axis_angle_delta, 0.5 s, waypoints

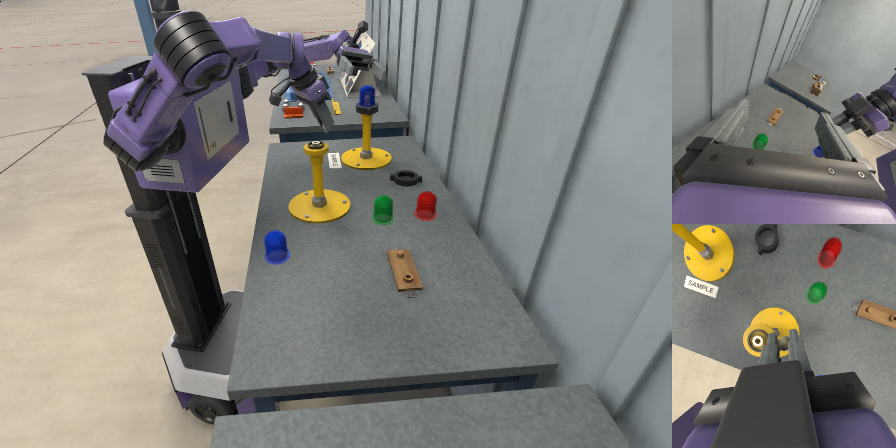R 396 82 1059, 31 32 -90, 72 -70 0, 17. L 479 261 1147, 50 -84 -20, -81 -54 22, 94. Base. Camera 644 -917 1418, -18 81 -56, 98 21 -3

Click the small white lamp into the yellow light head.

right position: -4.3 4.5 -3.3; rotation: 0.13 -0.09 0.99 6.5; gripper: 0.0
left position: 0.0 0.0 0.1
